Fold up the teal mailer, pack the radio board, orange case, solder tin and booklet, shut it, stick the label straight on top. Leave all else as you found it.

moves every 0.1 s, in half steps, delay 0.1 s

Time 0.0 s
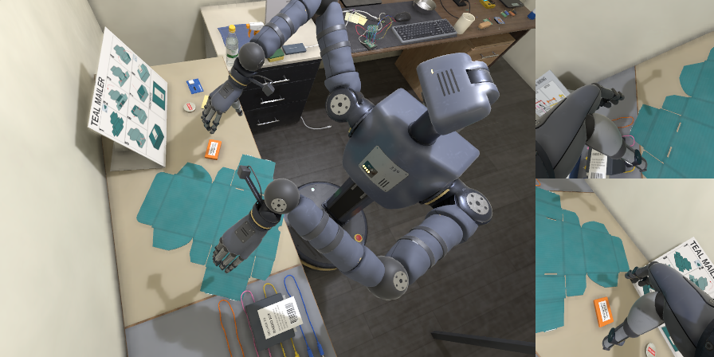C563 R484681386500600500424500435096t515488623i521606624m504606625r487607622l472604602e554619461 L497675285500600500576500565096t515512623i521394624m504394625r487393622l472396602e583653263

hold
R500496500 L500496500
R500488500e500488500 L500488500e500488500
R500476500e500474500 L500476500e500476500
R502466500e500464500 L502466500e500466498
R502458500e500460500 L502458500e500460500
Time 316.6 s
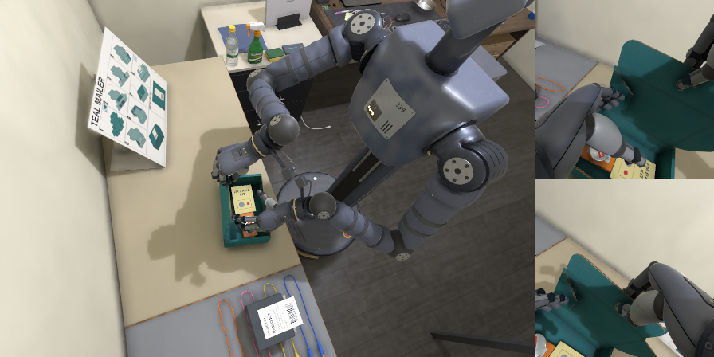C563 R489669326478597491409476466000t515539624i519552626m505551624r488547621l473549609e511663411 L506691317437557552564500577095t515507624i521395624m504399625r488399622l473399604e624697292

hold
Li500503501
Li500503501
hold
L506500499500504500500i501502501
L523500496498512498500
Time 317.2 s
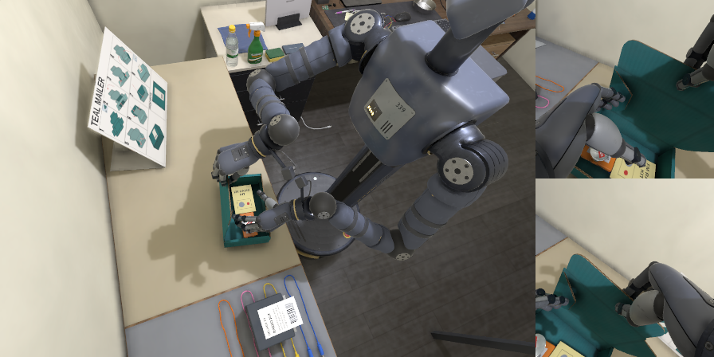C563 R489669326478597491409476466000t515539624i519552626m505551624r488547621l473549609e511663411 L506691317437557552564500577094t515507624i521398625m504399625r488399622l473399604e624697292

L543500487497524495500
L555502474493534493500
L555500460491540493500
R500500500t503526488r500499499 L547500447491542493500
L536496437491538494500i499500500
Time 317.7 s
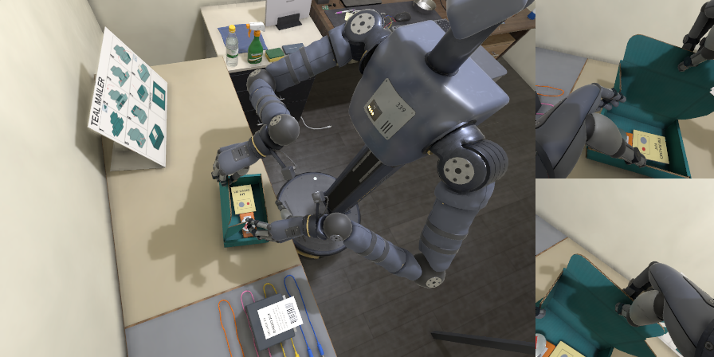C563 R489669325478597491409476466000t515539624i519552626m505551624r488547621l473549609e511663411 L519692310457564564583500556093t515507624i522399626m504399625r488399622l473399604e633686272

L523486429491526494500
L516474428493514495500
L512470439494508497500
L509472457
L505484481
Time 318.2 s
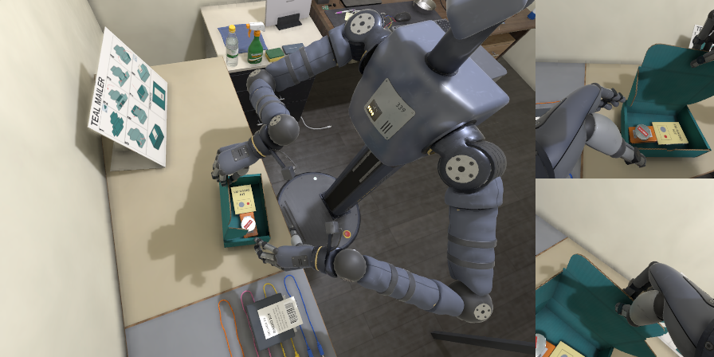C563 R489669325478597491409476467000t515539624i519552626m505551624r487547621l473549609e511663411 L525687292471570565591500540093t515507624i521399626m504399625r488398622l473399604e639663252

L501494496
hold
hold
R500496500t501517493i501486494m500498499r500499500 L500500500
R500492500t500504499i500497499m500499500r500499500
R500492500t500499500i499501500m500501500r500501500l500501500
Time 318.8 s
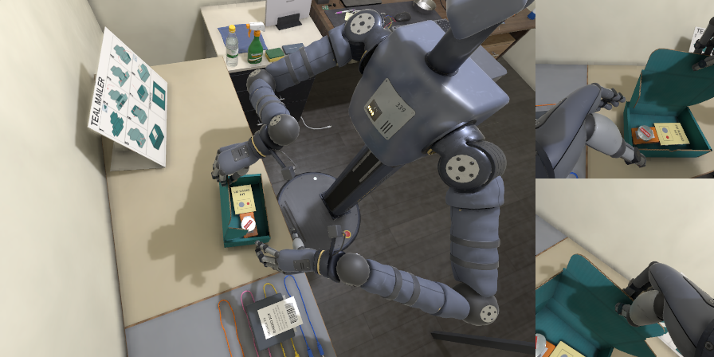C563 R489669325478597491409476466000t515539624i519552626m504551624r487547621l473549609e511663410 L526685291471570565591500540093t515507624i521399626m504399625r488398622l473399604e640661250

Rt500498500i499502500m500503500r500503500l500503500
Rt500497500i499503500m500504500r500504500l500504500
Rt500496499i500507499m500506500r500508500l500507500
Rt500489500i501514499m500513501r500514500l499516501
R502496502500502500500t500498500i502505500m500505501r500509500l500507500
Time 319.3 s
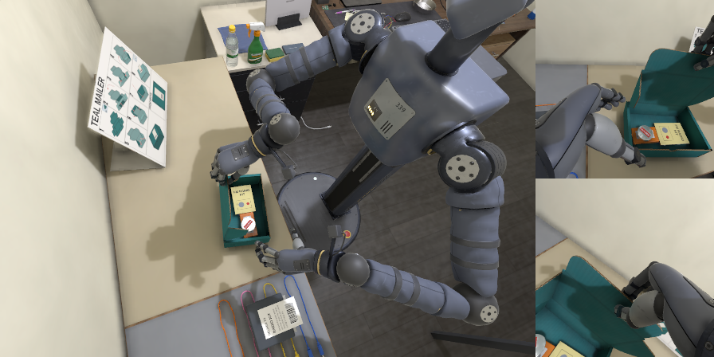C563 R489668325478597491409476466006t515535624i518556626m504555624r487552621l473553609e511662410 L526685291471570565591500540093t515507624i521399626m504399625r488398622l473399604e640661250

R508476503500516500500t500492500i502509500m500511501r500512501l500510500
R512456504500528500500t500497500i501503500m500505500l500507500e490466460
R512456512500526500500t500492500i501508500m500509500r500510500l500510500e477448476
R506468523502518500500t500498500i501503500m500503500r500504500l500505500e465430507
R498482536502512500500t500493500i501507500m500507500r500507500l500508500e469446529
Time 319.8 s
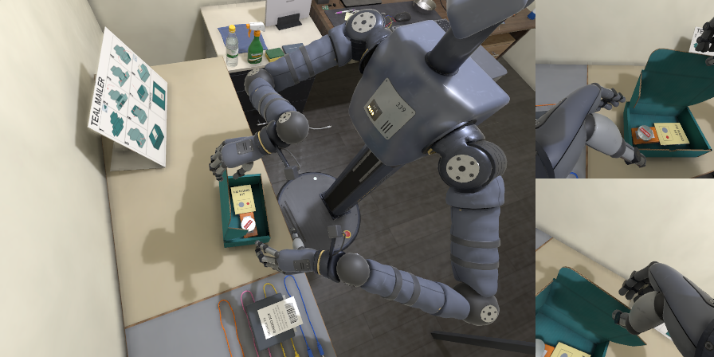C563 R491660327477597495405476481027t515525624i520568625m504568625r487568622l473569609e509656405 L526685291471570565591500540093t515507624i521399626m504399625r488398622l473399604e640661250

R493492543t500497500i500503500m500503500r500503500l500504500e482472540
R495500542t500493500i500507500m500507500r500507500l500507500e489492541
R496498540t500496500i500503500m500503500r500503500l500503500e493498541 L500498500498500500500t500497500i500503500m500504500r500504500l500503502
R494500538498500500500t500493500i500506500m500506500r500506500l500507500 L490490500492502501500t500489500i500511500m500512500r500511500l500509504
R494502540t500496500i500503500m500503500r500503500l500503500 L479482505486504500500t500489500i500511500m500512500r500511500l500509504
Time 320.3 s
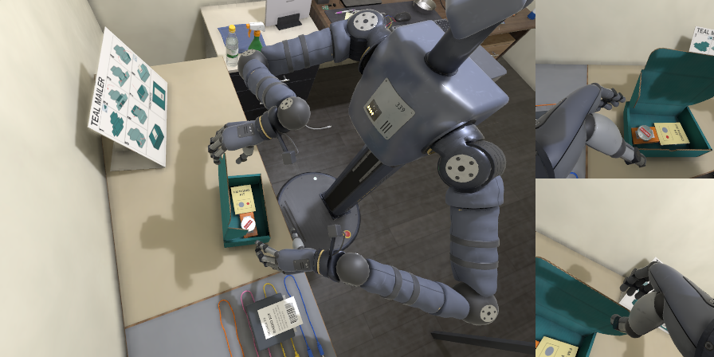C563 R490658338476597497404476486043t515518624i521576625m504576625r487576622l473578609e504648415 L526685291471570565591500540092t515507625i521400626m504400625r488399622l473399604e640661250

R495504542496500497500t500494500i500506500m500506500r500506500l500506500 L476478508482504499500t500490499i500509499m500512500r500511500l500508503
R496506540495498495500t500497500i500503500m500503500r500503500l500503500 L476476508480504501500t500490499i500510499m500512500r500512500l500510502
R496510538491498494500t500494500i500506500m500506500r500506500l500504500 L477476506480502501500t500488500i500511500m500512500r500512500l500515501
R496512538489498494500t500497500i500503500m500503500r500503500 L477476506482502501500t500488500i500512500m500512500r500512500l500513500
R498516538485498494500t500494500i500506500m500506500r500507500l500505500 L477476506482504499500t500489500i500512500m500510500r500511500l500511500
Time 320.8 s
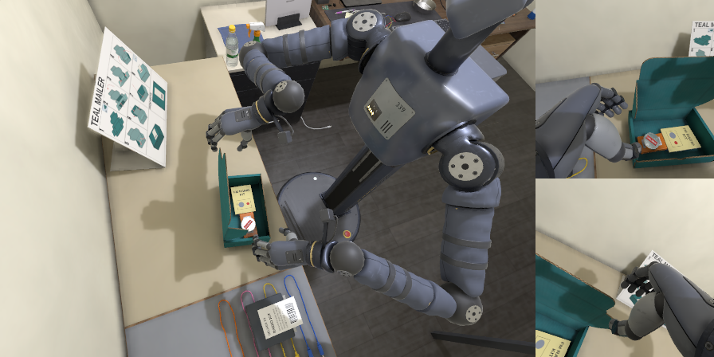C563 R488660348479597491403478486056t515511624i521582625m504582625r487583622l473585609e505651428 L520680292473580553593507537056t515489624i521418625m504420625r488418622l473417609e630662250

R498520538481498491500t500497500i500503500m500503500r500503500 L475476506480504499500t500491500i500505500m500505500r500505500l500504500
R496524538480498489500t500494500i500506500m500506500r500506500 L474478508480504501500t500498500i500505500m500504500r500504500l500503500
R498526536476498488500t500497500i500503500m500503500r500502500l500502499e532514582 L476478508482504501500t500498500
R501530535474496486500t500493500i500506500m500506500r500506500l500506498 L479478507482504501500t500498500
R501532535472496485500t500497500i500503500m500503500r501503500l500504499 L477476506482504501500t501490498i500505499m500503499
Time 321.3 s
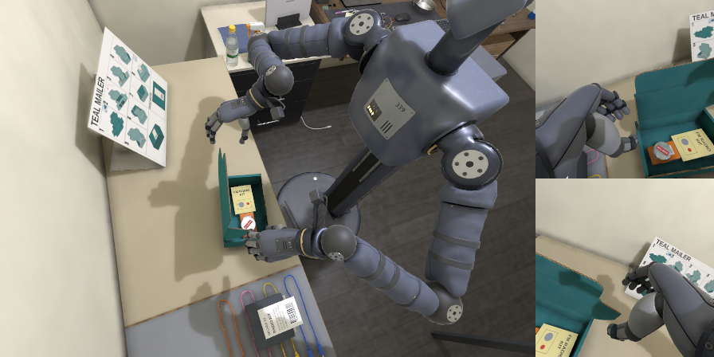C563 R488666358488596473402485488070t515504624i521590625m504590625r487590622l472590609e511656448 L513674293475589539594513532034t515479624i521429625m504430625r488429622l473427609e618662251

R499534534470496485500t500493500i500506500m500506500r501507500l500505498 L477476506480504499500t500498500i500501500m500501500
R499536534468496485500t500497500i500503500m500503500r500503500 L477478506480502499500i500499500m500499500
R501540531468496485500t500494500i500506500m500506500r500506500l500505498 L477478506482502501500
R502544523470496485500r500503500 L477478506482504501500
R503552505478498488500t500495500i500505500m500505500r500505500l500504498 L477478506480504501500
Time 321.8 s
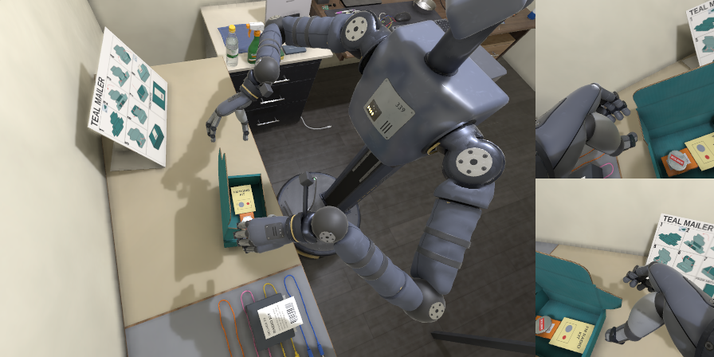C563 R489675366504585447401496486084t515497624i521597625m504596625r488597622l472597606e526657473 L506668294476594523595518526030t515475624i521430625m504430625r488429622l473427609e606659252

R504558485485498494500 L477478506482504501500
R505556468490500496500 L477480506482504499500
R505546466 L476480508482504499500r500501500l500501500
R503526478500500500500 L475480516482502501500t500496499i500502500m500501500
L475482528484502501500t500499500i500501500r500501500
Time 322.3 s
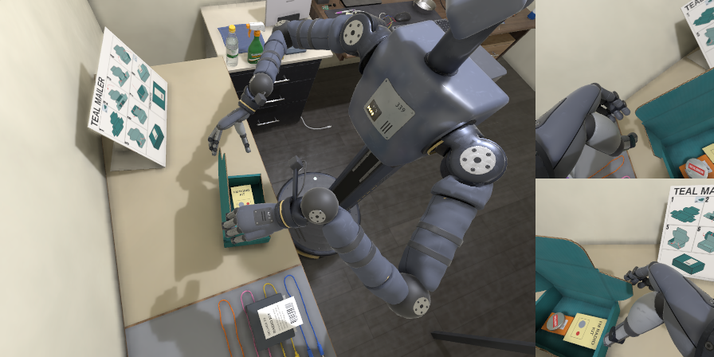C563 R490689362510576436401500486094t515492624i521602625m504601625r488602622l472600605e532664474 L500662296476597506596522518031t515476624i521430625m504430625r488429622l473427609e594655255

R500500500 L477488555488502500500t500496500i500501500e447486526
L480498576492502501500t500502500
L484510574t500502500
L488524565
L490534549
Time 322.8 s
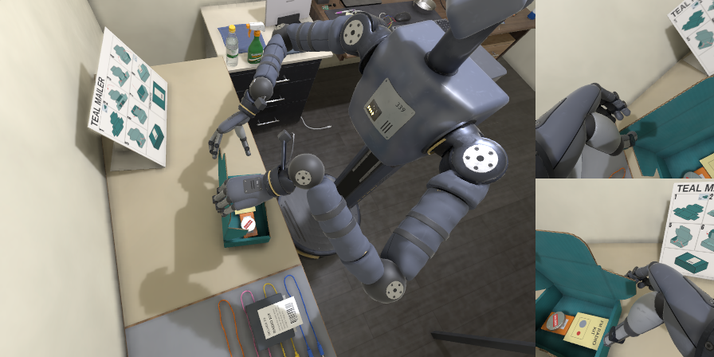C563 R490690361510576436401500485094t515492624i521602625m504601625r488602622l473600605e532665473 L493660311476597496596524514029t515474624i521431625m504431625r488430622l473428609e580653263

L491536533t500497500i500503500m500504500r500505500l500504500
L495526517t500496500i500504500m500505500l500505500
L497512506i500504500m500505500r500506500
L500504500t500497500i500504500m500505500r500506500l500505500
Lt500497500i500504500m500505500r500506500l499505500
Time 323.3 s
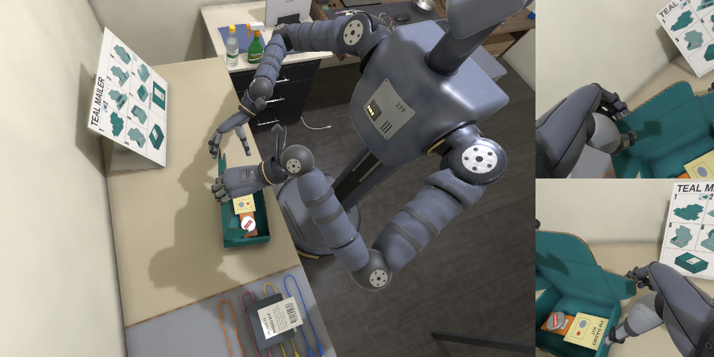C563 R490690361510576436401500485094t515492624i521602625m504601625r488602622l473600605e532665473 L491667319476597497596524514022t515472624i521435625m504435625r488435622l473432609e577658268

Lt500497500i500504500m500505500r500506500l500505500
L500500500t500497500i500504500m500505500r500506500l500505500
Lt500497500i500505500m500505500r500506500l500505500
L500502500t500496500i500505500m500505500r500506500l500505500
L502506500t500496500i500505500m500505500r500505499l500505500
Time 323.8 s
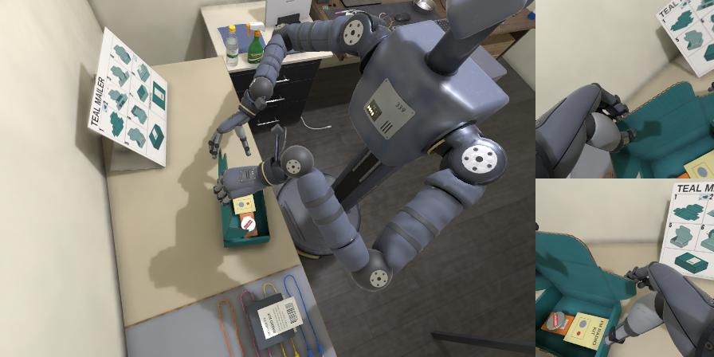C563 R490690361510576436401500485094t515492624i521602625m504601625r488602622l472600605e532665473 L491668318476597497596525514012t515468624i521441625m504443625r488444622l473440609e577658268

L502512500t500496500i500505500m500505500l500505500
Lt500496500i500505500l500504500
Lt499496500i500505500
Lt500491497i500504498m500502498l500505500
Lt502481492i500509495m501505497r500502499
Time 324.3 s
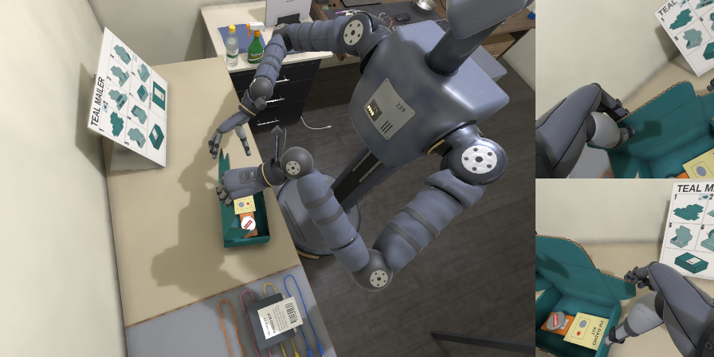C563 R490690361510576436401500485094t515492624i521602625m504601625r488602622l472600605e532665473 L491669319476597497596525514001t515464625i521448626m504448626r487448621l473446609e578659268

R504500501 Lt503473488i499512493m501508496r501504498
R519502509e506490513 Lt503475488l501502499
R534504516498502500500 Lt503475488i499513494l501503499
R544506513494504499500 Lr500503499
R547508508490504498500i499499500 Lt503475489i499512495l501502499
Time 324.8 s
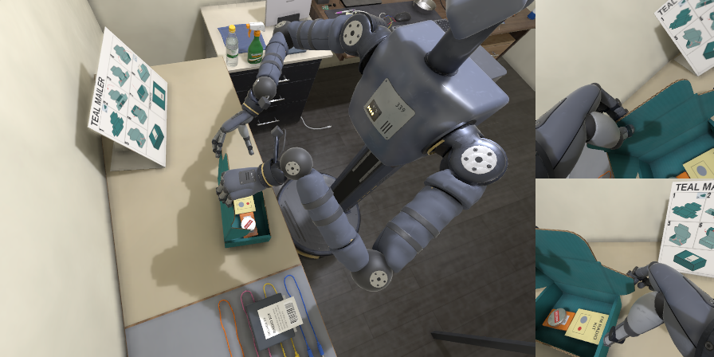C563 R494691362509576436401500486095t515492624i521602625m504601625r488602622l473600605e534664475 L491670319476597497596524514000t516462623i520449624m504449625r488449621l472449609e578658268

R547510497490504498500i499498500
R545510487492506499500i499497501 L498500498
R538508476492506499500i499495501
R534506467490506498500i499493502 L498500498500498500500t504473488i501509496r501504498l502504499
R529506460490508498500i500492502
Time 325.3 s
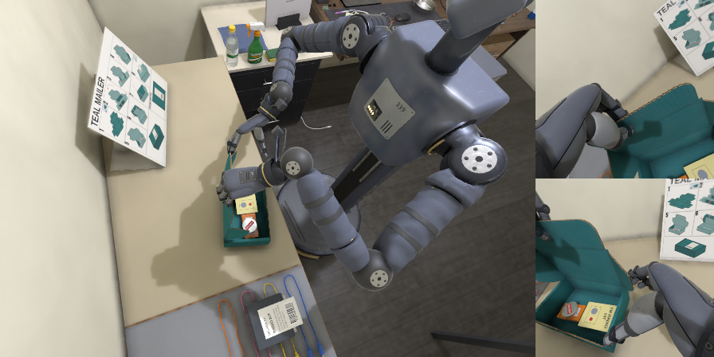C563 R506693360506570428400500492096t515492624i520605624m504601625r488602622l473600605e544673475 L492669319476597497596524513000t515463624i519451624m504450625r487449621l472448610e578658268

R523506455492510499500e518554450
R516504452494514499500i501493502
R508502451494520499500i501493502
R500500449492522499500
R492500450492522501500
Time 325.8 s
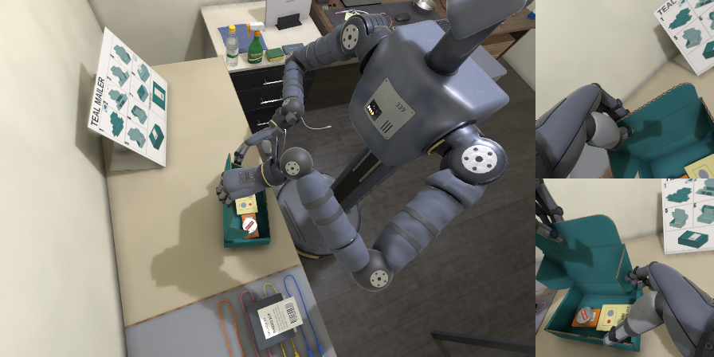C563 R510693348495564423400500507093t515492624i520599626m504601625r488602622l473600605e551689458 L491669318476597496596524514000t515463624i521450624m504450625r488449621l472448610e578658268

R485498455494524501500 Ll502504498
R482496461494524501500i502499500
R479496464494522501500i502500500e510522437
R478496470493520503500i502502500e505516444
R475496476495516503500i501503500 Li498512494l502501499
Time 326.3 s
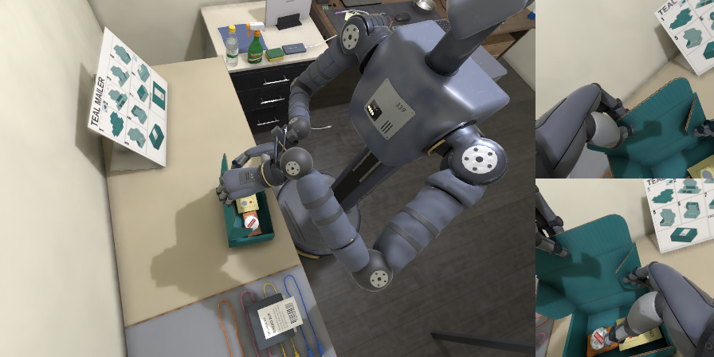C563 R505693338478560423404501527092t515492624i521596626m504601625r488602622l473600605e555696442 L491669318476597497596524514000t516461623i522449625m504449625r488450621l473450609e578658268

R477498482498512502500i501504499
R485498490i501504499
R494498497500502500500i501504499 Lt503477489i499514494r500501500l498499501
Ri501505498
Ri501506498
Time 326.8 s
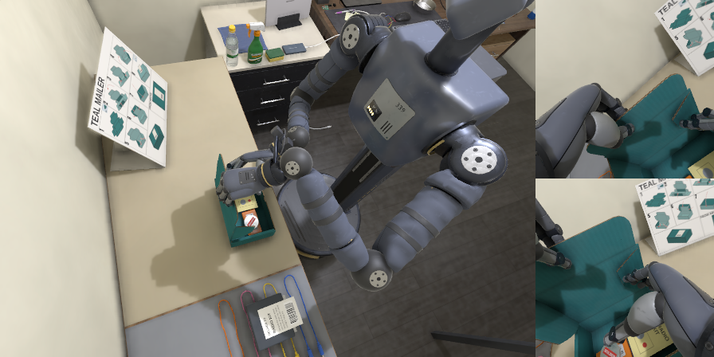C563 R501692334470557424407500537093t515492624i521598627m504601625r488602622l473600605e555698434 L491669318476597496596524514000t516460623i520447625m504449625r488451621l473450609e578658268

hold
Ri501506497 Lt502477490i499515493m500508496r500502499l500501500
Ri501507497
Ri500507496
Ri500508496
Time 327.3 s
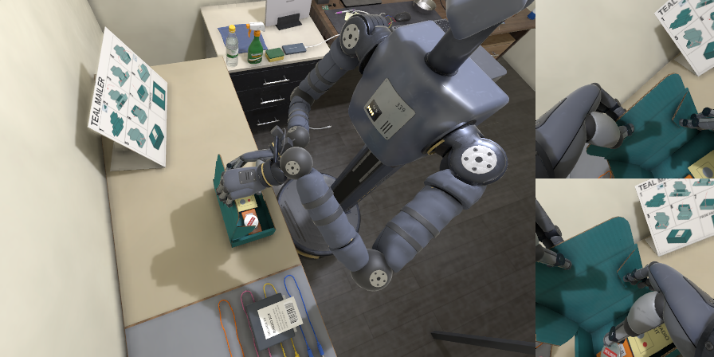C563 R501692334470557424407500536093t515492624i521599626m504601625r488602622l473600605e555698434 L491669319476597496596524514000t515460623i517447625m503450625r488451620l472451609e578658268

Ri500507496
hold
R504502503500498500500i501503499
R516502515502490498500i501500500
R530504529504480499500i501499501
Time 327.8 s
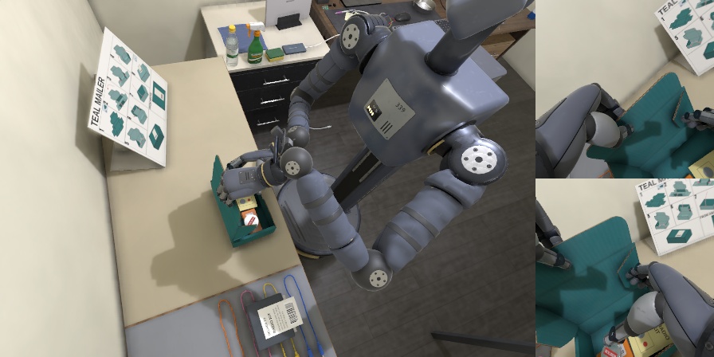C563 R501692335471557424407500536096t515492624i521607622m504601625r488602622l473600605e556698434 L491669318476597496596524514000t515460623i517447625m503450625r488452620l472451609e578659268

R533504546508468499500i500497502e481470592 Lm502506497l501501500
R531504560511460498500i500496502e465448616
R520502568511458498500i500496502e458426625
R504500574512462498500i500496502 Lt502477489i503515493
R490488573510472500500
